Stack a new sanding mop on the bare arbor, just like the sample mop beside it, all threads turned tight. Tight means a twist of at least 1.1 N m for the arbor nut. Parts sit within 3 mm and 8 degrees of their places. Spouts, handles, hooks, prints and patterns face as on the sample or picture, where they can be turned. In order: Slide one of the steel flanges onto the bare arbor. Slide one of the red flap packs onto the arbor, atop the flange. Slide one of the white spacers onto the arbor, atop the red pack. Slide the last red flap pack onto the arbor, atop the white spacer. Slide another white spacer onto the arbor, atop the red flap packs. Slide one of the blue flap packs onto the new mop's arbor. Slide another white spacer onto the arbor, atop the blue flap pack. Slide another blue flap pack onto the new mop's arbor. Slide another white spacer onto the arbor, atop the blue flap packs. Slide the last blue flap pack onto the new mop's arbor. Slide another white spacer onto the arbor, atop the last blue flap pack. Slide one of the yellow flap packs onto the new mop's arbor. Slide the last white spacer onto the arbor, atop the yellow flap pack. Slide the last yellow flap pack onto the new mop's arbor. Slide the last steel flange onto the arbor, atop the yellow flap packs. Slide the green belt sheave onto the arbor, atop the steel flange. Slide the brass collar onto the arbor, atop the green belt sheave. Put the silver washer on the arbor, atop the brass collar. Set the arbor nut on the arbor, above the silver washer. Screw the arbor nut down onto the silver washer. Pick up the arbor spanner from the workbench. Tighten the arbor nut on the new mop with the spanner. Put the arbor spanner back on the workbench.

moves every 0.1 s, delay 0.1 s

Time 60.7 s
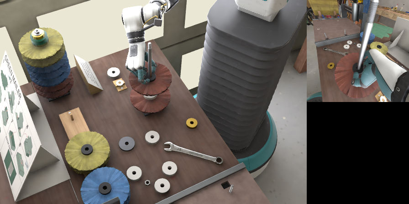C554 R497774477546587480462499407021t517522607i517571609m506545563r489543556l478542551e517763577

R501530500
R501521499
R501512500t500503499i501496499
R501504500t500499500i500499500
Rt500498500i500502500
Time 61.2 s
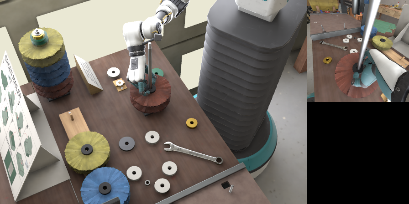C554 R497787477546587480462498407021t517522607i517571609m506545563r489543556l478542551e523766577

Rt498496500i499504500
Rt498494500i499508499m500499503r500499502l500499501
Rt499496500i499506499m500499506r500500504l501497503
Ri500503499r500499504l500499504
Rm500500506r501497504l501499503
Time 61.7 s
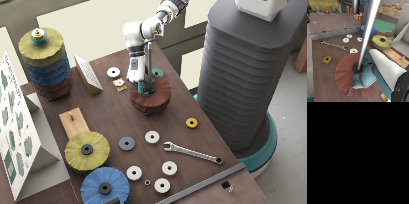C554 R497787477546587480462498407030t516516607i516578608m506544567r490543559l478540553e523766577

Rm500500506r501497504l501500506
Rr500499504
Rm500500503r500501504
Rr500500502
Rr500500502
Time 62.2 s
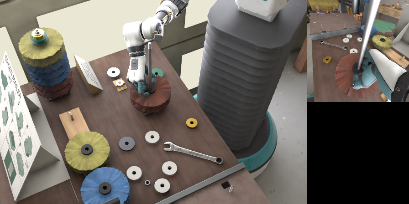C554 R497787477546587480462498407030t516516607i516578608m506544574r490541565l479539559e523766577

hold
hold
hold
R501499499
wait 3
R492491503
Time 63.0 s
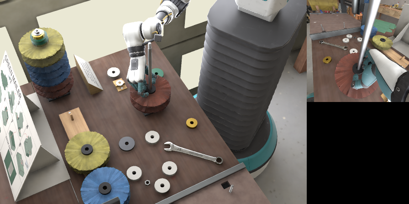C554 R497787477546587480462498407030t516516607i516578608m506544574r490540566l479539559e523766577

R483484506t499496504i499504505
R478480506502502501500t499496505
R479480502503506502500
R479474494502511503500
R479468487500515503500
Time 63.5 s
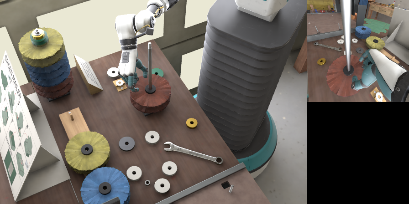C554 R487778478542588479455500411036t515512612i515582613m506544574r490540566l479539559e512760579

R480462484497517503500
R483460485494518502500
R485458487493518502500
R487456487492518502500
R487454488493517503500
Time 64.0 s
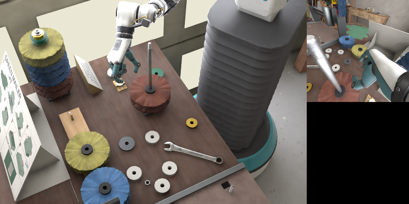C554 R477757470529586459429490430036t515512612i515582613m506544574r490540566l479539559e511760569

R487452489494518504500
R487451490495518504500
R488450491496518504500
R487449492497518504500
R488451493497518504500
